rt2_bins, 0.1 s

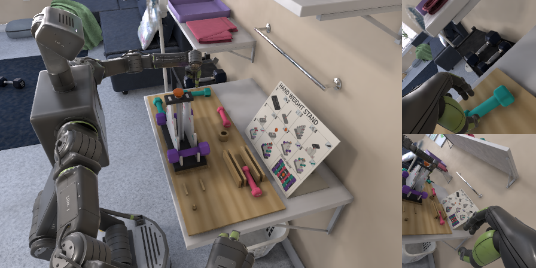R 326 -604 360, 30 36 -88, 55 69 47, 33, tips 15 23 124, 24 71 126, 6 71 126, -10 40 66, -21 39 60. L 575 468 108, 0 0 -100, -17 -99 0, 36, tips 15 -21 124, 24 -72 125, 6 -72 125, -10 -41 66, -21 -39 59. Base. Camera 194 -867 953, 22 72 -66, 96 -30 -1

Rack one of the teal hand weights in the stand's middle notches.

0 128 128 128 128 128 128 168 128 128 128 128 128 128 128 128 128 128 128 128 128 128 128 128 128 127 128 128 128 161 128 128 128 128 128 128 128 128 128 128 128 128 128 128 128 128 128 128
